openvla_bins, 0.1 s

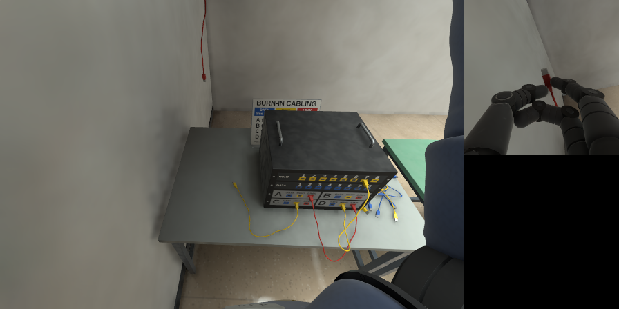R -138 -782 532, -17 -51 84, 90 27 34, 0, tips 0 0 169, 15 25 179, -15 -24 120. Base. Head -14 46. Camera 1742, 0 -69 -73

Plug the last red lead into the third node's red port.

125 142 141 124 129 127 0 128 128 128 128 128 128 128 128 128 128 128 128 128 128
